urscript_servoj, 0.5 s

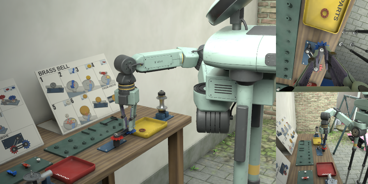R joints 77 109 -73 126 -65 91 139, 580 -53 80, 0 0 -100, -100 -6 0, 15. Torso joints 619. Camera -90 1233 675, 41 -86 -30, -91 -42 -4
servoj([1.3367, 1.8954, -1.2821, 2.2063, -1.1380, 1.5966, 2.4324])
rq_move(223)
set_torso([0.619])

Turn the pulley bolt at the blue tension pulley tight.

servoj([1.3161, 1.7745, -1.2249, 2.2206, -1.1912, 1.7129, 1.3095])
